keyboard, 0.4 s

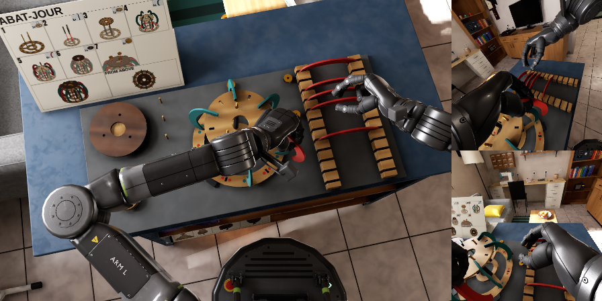R 254 914 372, -68 73 4, -2 -8 100, 17, tips 15 31 124, 23 63 126, 7 62 125, -10 41 65, -22 39 59. L 143 909 273, 37 93 -6, -50 15 -86, 0, tips 15 -38 124, 24 -52 125, 6 -53 125, -10 -43 56, -22 -42 51. Base. Camera 1165, -1 96 27, 100 1 0

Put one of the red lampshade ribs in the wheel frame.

R> d12 f12 w44 i1 q11 j1 L> a34 f54 s10 i5 e12 j8 x1
